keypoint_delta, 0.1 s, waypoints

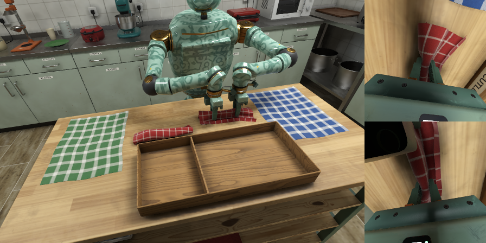R 120 585 748, 1 100 0, 17 0 -98, 20. L 235 585 772, 0 100 0, 16 0 -99, 20. Base. Camera 606, -4 63 77, 100 6 0

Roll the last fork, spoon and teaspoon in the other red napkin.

R500485505501500496499500504 L498485507503498491505502481 B500500500
